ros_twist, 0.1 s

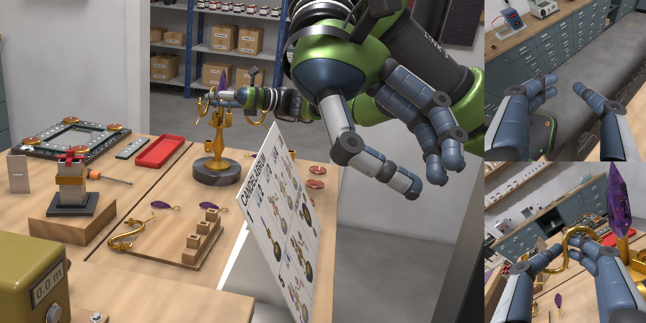R 304 -678 269, 63 -75 -17, -75 -54 -39, 6, tips 0 -12 145, 12 12 146, -12 10 147. L 514 188 468, -20 82 -54, 97 10 -21, 22, tips 0 20 146, 12 -19 147, -12 -19 147. Base. Camera 797 408 602, -45 -80 -39, -89 45 9

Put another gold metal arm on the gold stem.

right_twist: {linear: {x: -0.002, y: -0.001, z: -0.004}, angular: {x: 0.00, y: 0.00, z: 0.00}}
right_gripper: {position: 0.000}
right_thumb: {thumb_x: 0.000, thumb_y: 0.000, thumb_z: 0.000}
right_index: {index_x: 0.000, index_y: 0.000, index_z: 0.000}
right_middle: {middle_x: 0.000, middle_y: 0.000, middle_z: 0.000}
left_twist: {linear: {x: 0.000, y: 0.000, z: 0.000}, angular: {x: 0.00, y: 0.00, z: 0.00}}
left_gripper: {position: 0.022}
left_thumb: {thumb_x: 0.000, thumb_y: 0.000, thumb_z: 0.000}
left_index: {index_x: 0.000, index_y: 0.000, index_z: 0.000}
left_middle: {middle_x: 0.000, middle_y: 0.000, middle_z: 0.000}
cmd_vel: {linear: {x: 0.000, y: 0.000}, angular: {z: 0.00}}
